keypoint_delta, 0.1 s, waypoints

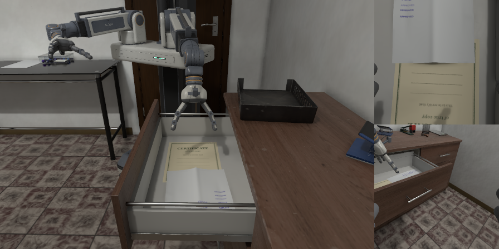R -477 171 1011, 58 29 -77, -74 -22 -64, 126, tips 0 -75 146, 12 74 147, -12 74 147. L 18 392 783, -1 91 -42, -100 0 2, 126, tips 0 75 145, 12 -73 147, -12 -74 147. Camera 1158, -1 44 90, 100 2 0

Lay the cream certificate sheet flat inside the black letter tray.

R500500500 L496494536501500502501500501t500499500i500500500m500500500
